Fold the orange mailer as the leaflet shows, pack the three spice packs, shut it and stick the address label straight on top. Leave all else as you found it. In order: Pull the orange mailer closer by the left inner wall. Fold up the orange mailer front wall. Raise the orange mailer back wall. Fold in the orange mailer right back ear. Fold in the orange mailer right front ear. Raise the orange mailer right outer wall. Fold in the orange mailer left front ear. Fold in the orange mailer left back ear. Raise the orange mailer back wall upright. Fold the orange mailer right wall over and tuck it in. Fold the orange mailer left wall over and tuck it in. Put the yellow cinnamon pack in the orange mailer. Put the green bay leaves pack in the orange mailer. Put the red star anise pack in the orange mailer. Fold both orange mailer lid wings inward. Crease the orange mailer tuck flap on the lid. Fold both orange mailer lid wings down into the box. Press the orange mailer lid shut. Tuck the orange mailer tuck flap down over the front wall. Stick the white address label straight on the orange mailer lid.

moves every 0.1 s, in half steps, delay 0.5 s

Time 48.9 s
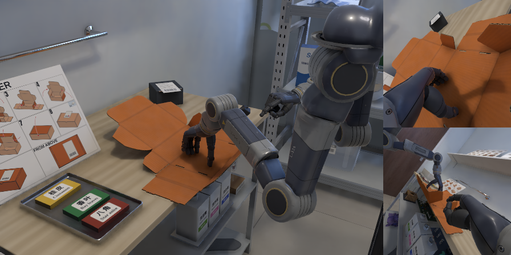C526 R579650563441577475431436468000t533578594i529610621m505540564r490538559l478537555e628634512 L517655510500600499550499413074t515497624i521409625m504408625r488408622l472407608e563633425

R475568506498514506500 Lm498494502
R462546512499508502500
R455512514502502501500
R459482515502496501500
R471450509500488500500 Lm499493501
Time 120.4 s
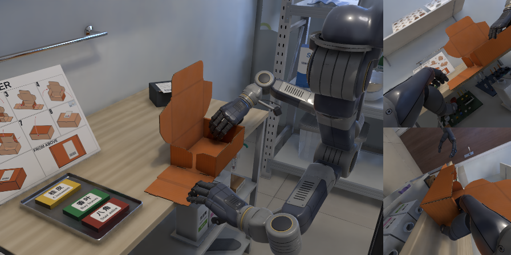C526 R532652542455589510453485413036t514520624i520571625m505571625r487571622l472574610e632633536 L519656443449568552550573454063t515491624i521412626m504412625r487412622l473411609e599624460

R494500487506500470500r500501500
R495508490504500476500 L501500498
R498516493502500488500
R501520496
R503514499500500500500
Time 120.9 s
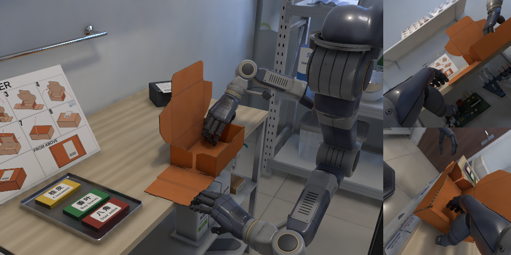C526 R531652539484598515451506413080t515499624i521594625m504594625r487595622l473594608e622626553 L519660443443564551547577457063t515492624i521414626m504414625r487413622l472411609e600624460

R503514499i500501500
Rt501502501
Ri500501500
Rt502503501 L500506500
Rt502504501 L500536506501496503500
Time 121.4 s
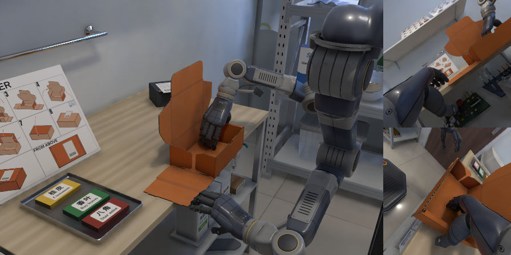C526 R531653537498598517453514413081t514498624i521594625m504594625r487595622l473595607e613621558 L520660443443564552547577457063t515492624i521414626m504414625r487413622l472411609e600624459

Rt502505501 L497562509504494506500
L489562513504494506500
Rt501505501 L479548518505494504500
Rt501505500 L469526523
L462504523501500503500
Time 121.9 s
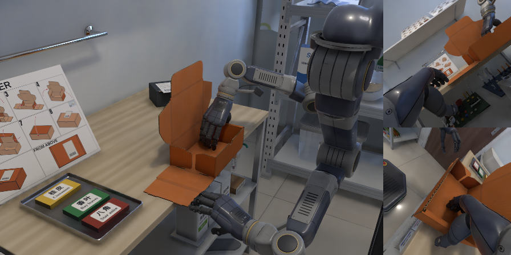C526 R531653537498599517453514413082t515497624i521594625m504594625r487595622l473595607e613621558 L519663444442563551547577458063t515492624i521414626m504414625r487413622l472411609e600624459

L469484517
L479468512501504503500
Rt501502501 L485452505503512503500
L489442500502520501500e493508485
Rt501501501i500502500 L490440503500528500500e486514474
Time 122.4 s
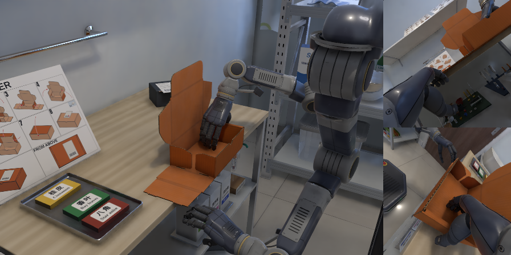C526 R531654537498599517453514413079t515501624i521594625m504594625r487595622l473595607e613621558 L512673449438559551545581462063t515492624i521414626m504414625r487413622l472411609e598626456

L490442505497534501500m500499500
L490444509495536502500
L490448516493534502500i500498499
Rt500503501 L492450518493534502500
Ri501501500 L493452521492534504500
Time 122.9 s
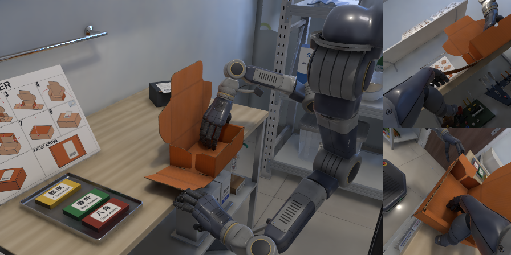C526 R531654537498599517453514413080t515500624i521594625m504594625r487595622l473595607e613621558 L509660451445558561539582457063t515492624i521415626m504414625r487413622l472411609e597628452

Rt500503500 L496458524490534505500i500498500
L499464527489532507500
Ri500498500m500499500r500494500l500496502 L498464529489532507500
Rt500506501i500496501m500498500 L498466531489532507500
L498468535488530509500
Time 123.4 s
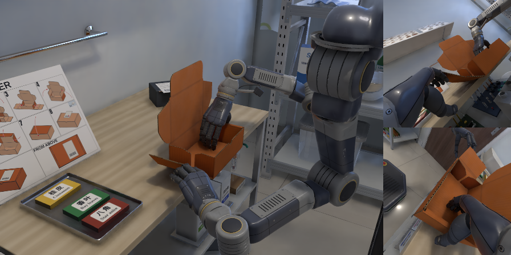C526 R531654537498599517453514413081t515499625i521595625m504594625r487595622l473595607e614622558 L507646456467561572519579442063t515492624i521414625m504413625r487413622l472411609e591632439

Rt500503501i500498501 L498470542488530511500
R503514499t500501501i500499500m500501500 L498472548485530512500
Rt500500501 L497474552485528514500
Rt500501500 L498476554482524515500
Rt500506501i500497501m500499500 L500480555480520516500
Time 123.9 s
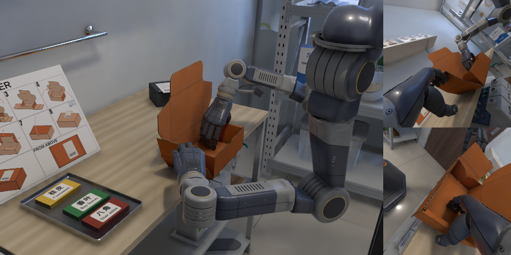C526 R531654537498599517453514413078t515501624i521594626m504593625r487590622l473592608e614622558 L507638464483567572497573431064t515492624i521414625m504413625r487413622l472411609e583634430

Rt501508501i500496501 L502484554477514517500
L505488553473510518500
L507496547471506517500i500499501e464492487
L510504539471502517500e472492490
L513512536469500517500
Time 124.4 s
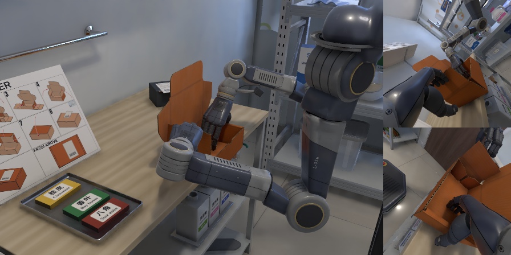C526 R531654537498599516453513413081t515498624i520595625m504593625r487589622l473591608e614622558 L507631477493577563469558425064t515492624i521414625m504413625r487413622l472411609e570633421

Rt500503500i500497500 L513516536469500515500i501497500
Rt500501500i500498500m500501500 L512526534469498515500
L509532529473498516500
Rt500499500i501499500 L505522515484500509500i500497499
Ri501500500
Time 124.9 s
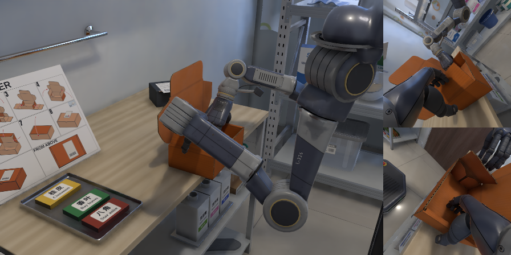C526 R531654537498599516453513413077t515501625i520594626m504592625r487589622l473591608e614622558 L509631490481591538455526414063t515492624i521415626m504413625r487413622l472411609e558631417

Rt500499500
Rm500501500
L500500500
L499502502499500502500t500495500i500506500m500505500r500505500l500504500
L499510504494502504500t500488500i500513500m500512500r500512500l500510500
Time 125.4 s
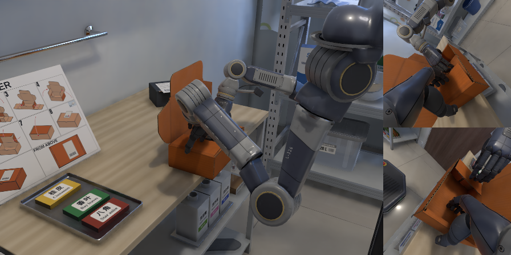C526 R531654537498599516453513413080t515499624i521594625m504593625r487589622l473591608e614622558 L510636495472594520454505411064t515492624i521413625m504413625r487413622l472411609e554630419

L498520506490502505500t500488500i500513500m500512500r500512500l500510500
L498524506490502505500t500495500m500507500r500506500l500505500
L501524504492502504500t500498500i500501500m500499500r500503500l500504500
L501530504t501494499i500502500m500499500r500502500
Rt501500500 L501532504498500499500
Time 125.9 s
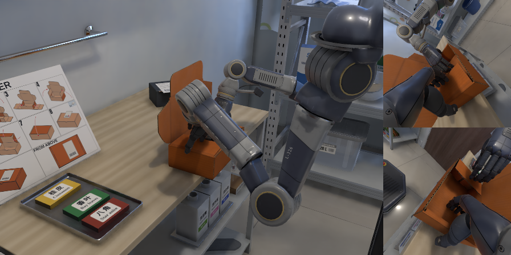C526 R531654537498599516453513413081t515498624i521594625m504594625r487589622l473591608e614622558 L510637496471594519454503411054t515487625i521417625m504419625r487419622l473417610e554629419

L498528499498498493500t501492499i500506500m500502500r500503500l500503500
L498524495500500487500t501491499i500506499m500503499l500503500
L498526495498500487500t501491499r500503500l500503500
L499526496496500488500t501492499i500504500m500503500r500503500l500503500
L501526498495500490500t501492499i500504500m500503500
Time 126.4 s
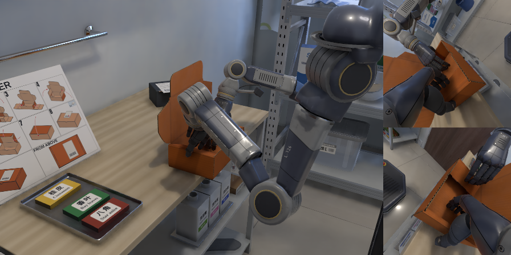C526 R531654537498599516453513413081t515498624i521594625m504594625r487589622l473591608e614622558 L510643497469594513453497412043t515481624i521423625m504424625r487427622l473424609e555630420

L501526498495500490500t501491499i500505500m500503500r500502500l500502500
L501526498494500492500t501490498i500506499m500503499r500502500l500502500
L501524498496500492500t501489498m500503500r500502500l500503500
Lt501493499i500503500r500502500
L504506501t500497500i500500501r500502500
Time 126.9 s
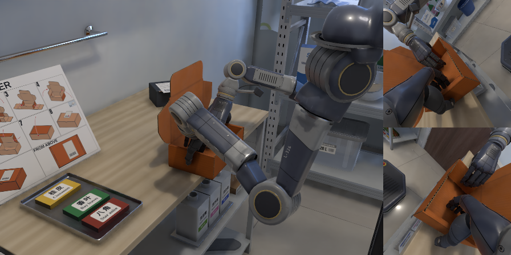C526 R531654537498599516453513413082t515497624i521594625m504594625r487589622l473591608e614622558 L509650496479597511453500412032t515476624i521428625m504429625r488431622l472429610e553629420

Lt500499500m500500501
Lt501500500i500499500m500499500
L502502501503502499500t501496500i500501500
L498500495511502493500t502485496i500507498m500503498r500502499
L493498489519500488500t502480494i500510498m500505499
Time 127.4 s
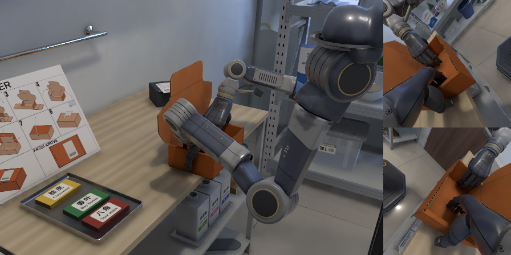C526 R531654537498599516453513413082t515497624i521594625m504594625r487589622l473591608e614622558 L509654495484598508454500411027t515473624i521431625m504432625r488434622l472432610e553629420

L491498488524500487500t502479493i500512497m500507498r500503499l500502500
L493496489523500489500r500504499
L494496492515498495500t502481494i499513496m500508498l500503500
Lt502482494i499514496m500509498r501506498
Lt502481494i499514496m500509498r501506498l500502500
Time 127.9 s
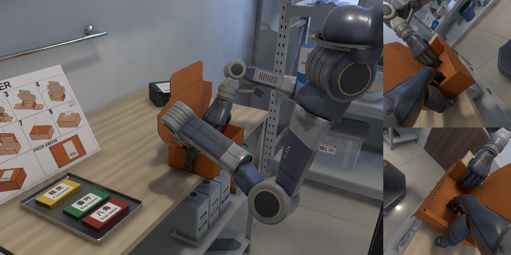C526 R531654537498599516453513413082t515497624i521594625m504594625r487589622l473591608e614622558 L509654494489598516453509412023t515470623i521432625m504432624r487434622l472432610e554630419

Lt502480493l501503499
Lt502478492i499512497m501507498
Lt503477491i500512497m501507498r500504499
Lt503476490i500512496m500507497l500501500
Lt503475489i499512496m500507498
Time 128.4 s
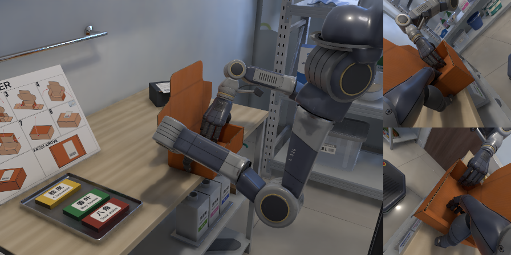C526 R531654537498599516452513413082t515497624i521594625m504594625r487589622l473591608e614622558 L508654493494596526454521414013t515465622i521437624m504437624r488436621l472435610e556630419

Lt503474488i499511496m500506498r500501500
Lm500507498l500501500
R492512504 L495496509503500503500t503477490i500510496m500506498
R478512514 L479496518509498512500t502479491i499509497
R466512520 L469496523511498517500t502481492i499507497m500505498
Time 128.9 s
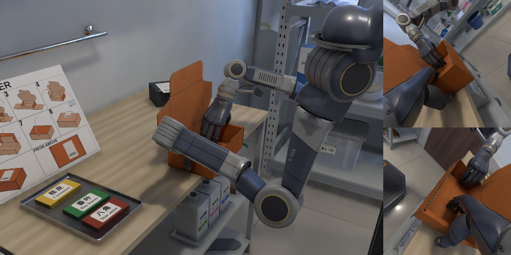C526 R531654537497599516452513413082t515497624i520594625m504594625r487589622l473591608e614622558 L507654493494596526454520413004t515462622i521443624m504442623r488440620l473437609e556630419

R463512521505502498500 L466498524513496517500t502482493i500506498l501502500
R463512521 L464498524515496518500t502483493
R465512522 L467496522515496518500i500505499
R465512522 L467496522515496518500t501483494i499504499
R465512522504502499500 L464498524515496518500m501505498
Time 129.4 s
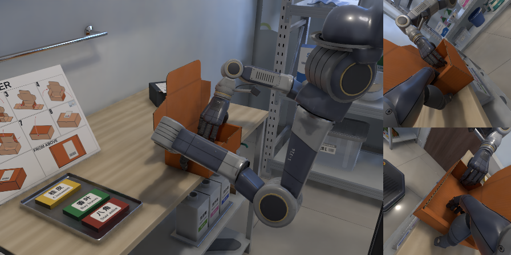C526 R528654539498599516453513413082t516496624i521594625m504594625r487589622l473591608e612621559 L504654495488595529454521414004t515462623i521443624m504442624r488439621l472436609e555630419

R465512522 L464498524514496520500t501483494
R465510522 L464498524514496520500i500503499
R473510516 L475498517512496513500
L489496507506498506500i500502499l500504499
Lt501483494
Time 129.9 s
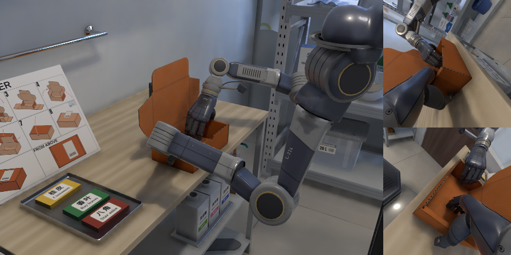C526 R517654545498599516452513413082t516496624i521594625m504594625r487589622l473591608e603615562 L493654501473588540453524415005t515464623i521444624m504442625r488439621l472436610e554630420

hold
hold
L502500501504502501500t500487496i500499500m500504498e496498494
L499504502504506501500t500490497i500498501m500503498r500502499l501504499
L497508501t500492497i500498501r500501500
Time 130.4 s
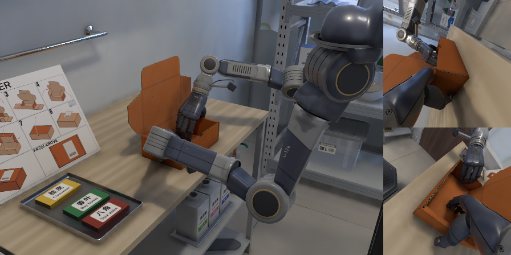C526 R510654549498599516451513414082t516497624i521594625m504594625r487589622l473591608e597611563 L485654506463581545452525416006t515464624i521444624m505442625r488438621l472435610e552629421

L499514502t499493498i500502499m500502498
L499518502t499494498m500502499l500503499
R502510501503500497500 L499524502i500501499l500502499
L500528500t501495498
L500534500t502493498m500501500l500501500
R503512499503500499500 L499536502l500501500
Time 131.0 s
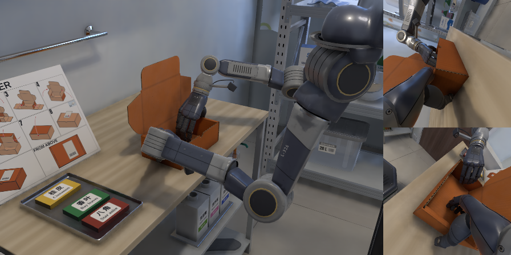C526 R510654549498599517451513414082t515497624i521594625m504594625r487589622l473591608e597611563 L485654506463580547449525418007t515464624i521442625m505442625r488438621l473435610e550628420

Lt502494499
R500510500i501500500 L500534500499502502500m500501500
hold
R497502501500500500500 L497502501500500500500
hold
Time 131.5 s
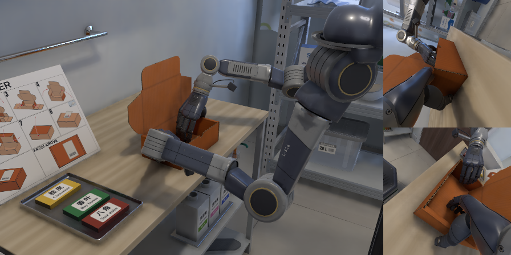C526 R511654549499599517451514414082t515497624i520595625m504594625r487589622l473591608e596610563 L485655506464580547450526417007t514464623i521443624m504442624r488438621l472434609e550628421

hold
hold
hold
hold
R503498499500500500500 L503498499500500500500t501493498
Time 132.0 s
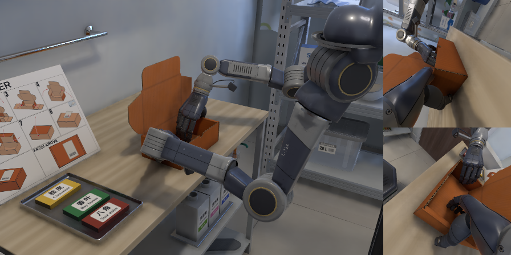C526 R510654549498599516450513414082t515497624i521594625m504594625r487589622l473591608e596611563 L485655506465582546450525417007t514465624i521443624m504441625r488438621l472434609e549628421

hold
hold
L503500499
hold
R500500500r500501500 Lt501496499r500501500l500501500
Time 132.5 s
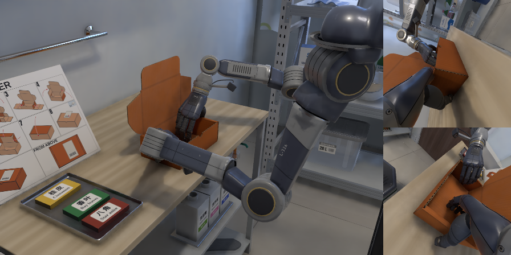C526 R510654549498599516450513414082t515497624i521595625m504594625r487589622l473591608e597611563 L484655506465581546450526417007t514465624i521443624m504441625r488438621l472434609e550628421

Ri500501500m500501500r500503500l500502499 Lt500499500m500501500r500501500l500501500
Rt500500501i500502500m500502500r500507500l500505498 Lt500501500i500498500m500498500r500499500l500499500
Rm500503500r500507500l500506498 Lt500503500i500497500m500497500r500497500l500497500
Rm500502500 Lt500504500i500495500m500495500r500495500l500496500
Rt500501500 Lt500508500i500492501m500492500r500493500l500493500
Lt501515500i500483501m500486500r500486500l500486500
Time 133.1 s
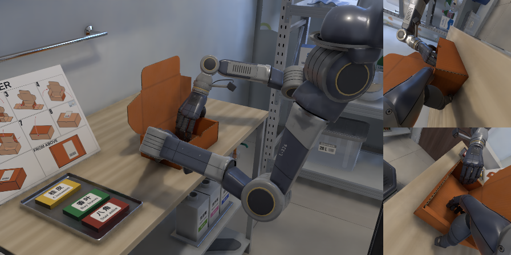C526 R510654549498599516450513414082t515497624i521595625m504594625r487590622l473592608e596611563 L484655506465581546450525417008t514465624i521443624m504441625r488438622l473434609e550628421

Lt501520500i500478501m500480500r500482500l500482500
R503500499 Li500484501r500488500l500489499
Lt501511500r500493500l500496499
L500502500t502509500
Lt503508501
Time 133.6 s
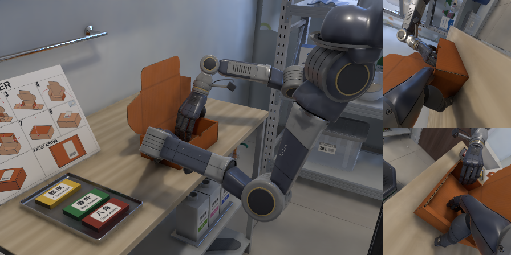C526 R510653549498599516450513414085t515497624i521596625m504597625r487597622l473596607e596611563 L485654506465581546450526417028t514475624i521432625m504431625r488429622l473424610e550628421

Lt503508501
Lt504508501
L501506498502500501500
L503508497501502503500t505507500
L501498496t505507500
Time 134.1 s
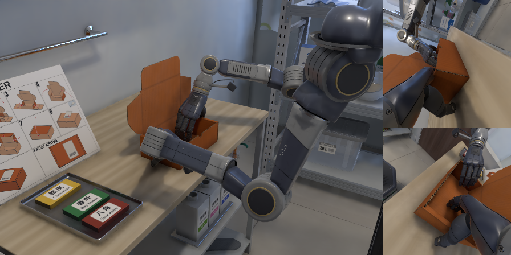C526 R510654549498599516450513414085t515497624i521596625m504597625r487597622l473596607e597611563 L485654506464581547450526417057t513488624i521416625m504416625r488415622l473413609e550628421

L501474496499500497500t506507500
R501488498503500499500 L501448498499500496500
R505464498505498498500 L500430500499502496500t499498500
R507444498 L501426498498502493500t497495500
R504434499500500500500 L501424496496500492500
R504428499 L502432488493494489500
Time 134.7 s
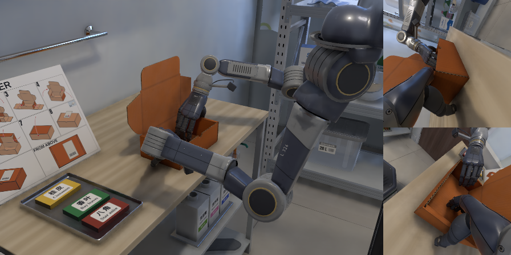C526 R510654549498599516450513414085t515497624i521596625m504597625r487597622l473596607e596611563 L485653506464581547449525418063t516494625i521416625m504416625r488415622l473413609e550628420

R506426502500502500500 L504452472491482484500
R521436512499510502500 L504466459490474480500
R551458530495522502500 L505472455490472480500
R573476547492532504500e571532514 L505474455490472480500
R581484554494534506500e580538507 L504476457488472479500
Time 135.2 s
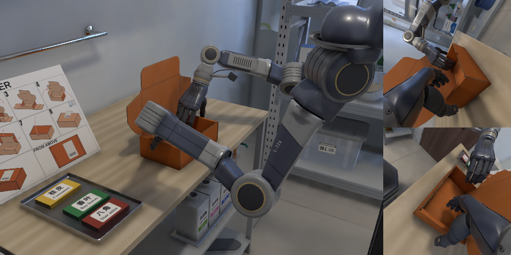C526 R511641549499598518451515414085t515497624i521596625m504597625r487597622l473596607e594606566 L485634505469584545450526417061t515492625i521416625m504416625r488415622l473413609e541624420

R580488551494534506500e578538495 L503474456488472479500
R580490551492536504500 L503476455488472479500
R580488551492536504500 L504476453488470479500e489490483
R580488551494536504500 L503476455490472480500e485488482
R580488551494534504500 L501476454490472480500
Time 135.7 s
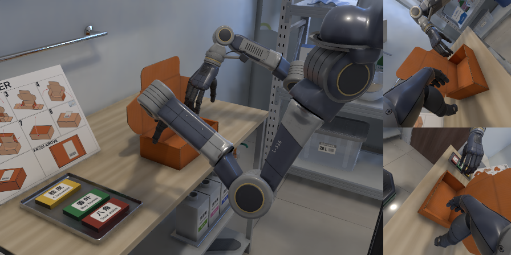C526 R523628556499599514435510424085t515497624i521596625m504597625r487597622l473596607e607611569 L486626493477593529478524406060t515491625i521416625m504416625r488415622l473413609e541624417

R580488551492534504500 L501476454488472479500
R580488551492536504500 L502480463491478484500
R580488551494536506500 L502490482494488492500
R580488551494534506500
R580488551494534504500
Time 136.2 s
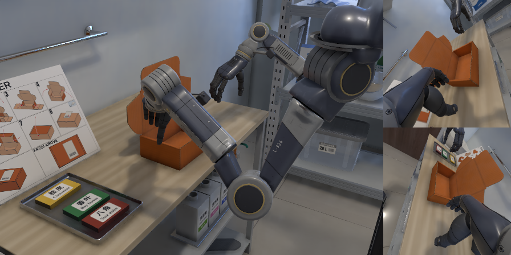C526 R543625569497600509415502448085t515497624i521596625m504597625r487597622l473596607e623619565 L487620482488598516506517402060t515491625i521416625m504416625r488415622l473413609e539622413

R580488551492536504500 L502500501
R580488551492536504500
R565490540495528502500
R532494518
R508498503500502500500
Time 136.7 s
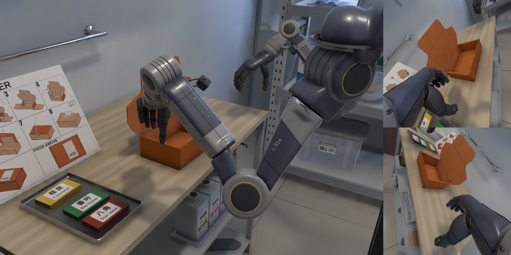C526 R567622585493600503402493483085t515497624i521596625m504597625r487597622l473596607e636626554 L487616474498600508523508403060t515491625i521416625m504416625r488415622l473413609e536619412

hold
hold
hold
hold
R503498499 L503498499
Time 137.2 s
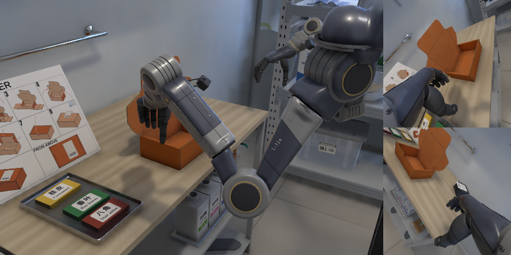C526 R582620594490600500401490506085t515497624i521596625m504597625r487597622l473596607e639627552 L487616474498600508523508403060t515491625i521416625m504416625r488415622l473413609e536619412

L503498497
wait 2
L461508491500486500500i500499500
R503500499 L417520482499470497500
L404524479497464497500
L403522481496464499500
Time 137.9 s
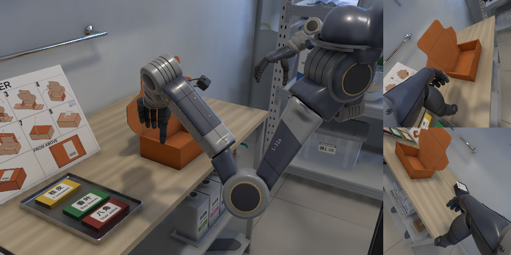C526 R582620594490600500401490506085t515497624i521596625m504597625r487597622l473596607e639627552 L487616474498600508523508403060t515491625i521416625m504416625r488415622l473413609e536619412

L404520479496464499500
L404522479498464499500
L404522479497464501500
L404522479496464501500
L402522478496464501500
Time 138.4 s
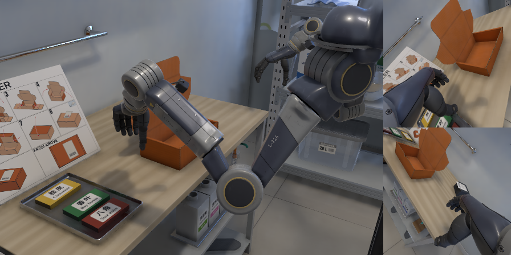C526 R582620594490600500401490506085t515497624i521596625m504597625r487597622l473596607e639627551 L470621470499600506543506410061t515491625i521415626m504416625r488415622l473413609e533617412

L404522479497464501500e461458516
L404520479498462499500e459450520
L409518481498466499500
L444510489497480501500
L484502497499492504500
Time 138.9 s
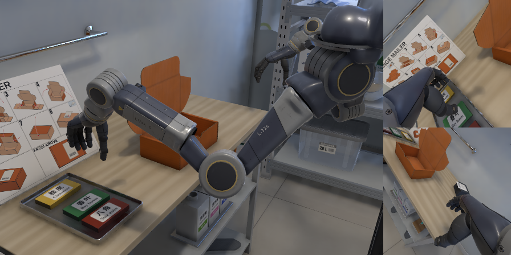C526 R582620594490600500401490506085t515497624i521596625m504597625r487597622l473596607e639627551 L443627465500600502571502430061t515491625i521415625m504416625r488415622l473413609e525610415

L501498498
hold
L503502499t500497500i500504500m500504500r500504500l500505500
L500524500500498500500t500489500i500511500m500511500r500511500l500511500
L498548499500494500500t500498500i500501500m500501500r500506500l500505500
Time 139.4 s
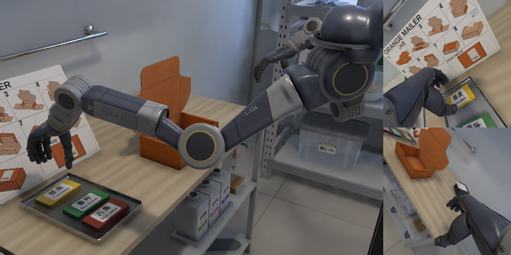C526 R582620594490600500401490506085t515497624i521596625m504597625r487597622l473596607e639627551 L422632461501600500587499450061t515491625i521415625m504416625r488415622l473413609e514598420

L501556498500494500500t500486498i500506499m500503499r500505500l500504500
L501554496500494500500t500496500i500505500m500504500r500503500l500503500
L501552498500494500500t500497500i500505500m500505500
L501546498499494502500t500501500i500501500m499500500
L503534499t501486498i500507499m500502500
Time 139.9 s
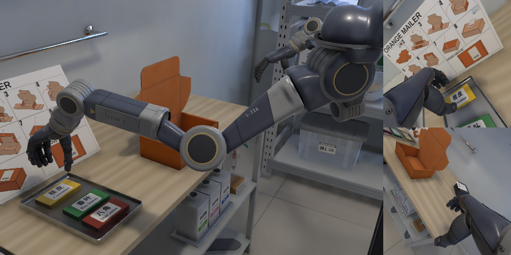C526 R582620594490600500401490506085t515497624i521596625m504597625r487597622l473596607e639627551 L422636461500600500588500452047t515485625i521422626m504423625r488422622l473421609e515599420

L504520499t500501500i500501500m500500501
L510508495500500500500t500494499i500504500m500503500
L518502491t499508501i500496501m500501500
L513494494t499507501
L503486499t500506501i500497500
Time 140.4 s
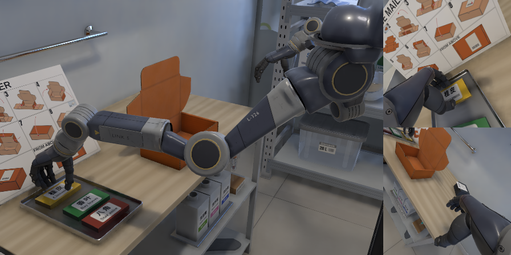C526 R582620594490600500401490506085t515497624i521596625m504597625r487597622l473596607e639627551 L422650460500600500590500457039t515479624i521426625m504425625r488426622l473424609e518603423

L498484499t500501500i500499500
Li500501500
Li500501500
hold
Lt500504500i500496500m500496500r500496500l500496500
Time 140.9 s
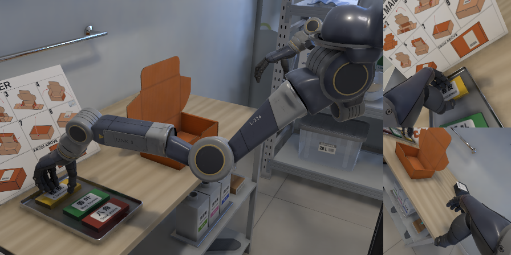C526 R582620594490600500401490506085t515497624i521596625m504597625r487597622l473596607e639627551 L423650460500600500590500457039t515480625i521426626m504427625r488426622l473424609e519605422

Lt500511500i500488500m500488500r500489500l500491500
Lt500511500
hold
Ll500498500
Ll500498500
L502500501500502500500l500498500
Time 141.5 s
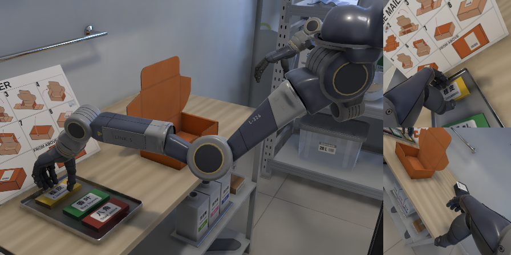C526 R582620594490600500401490506085t515497624i521596625m504597625r487597622l473596607e639627551 L423649460500600500590500457042t515482624i521424626m504424625r488423622l473422609e519605422

L497504501500508500500
L491508501500512500500
L494512500
L500512500
L503514499
